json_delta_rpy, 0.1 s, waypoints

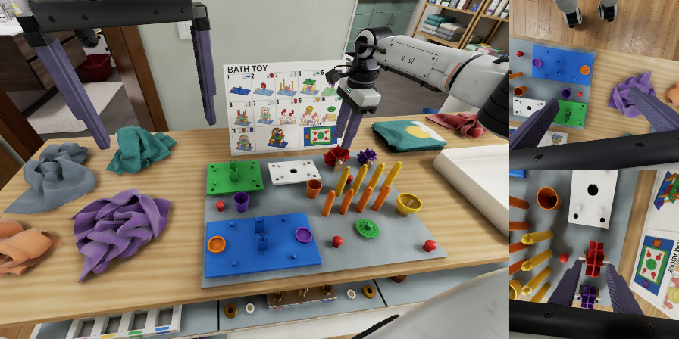R 546 -500 123, -1 1 -100, 96 -29 -1, 44. L 440 -25 355, 0 0 -100, 0 100 0, 128. Base. Head -24 43. Camera 146 -34 519, 67 -30 -68, -41 -91 0

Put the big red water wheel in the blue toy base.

{"right": {"position": {"x": 0.8, "y": 0.1, "z": -17.5}, "rotation": {"roll": 0.1, "pitch": -0.5, "yaw": 0.7}}, "left": {"position": {"x": -0.1, "y": -0.1, "z": -0.3}}, "base": {"forward": 0.1, "left": 0.1, "turn_left": 0.0}, "head": {"pan": -0.2, "tilt": 0.0}}
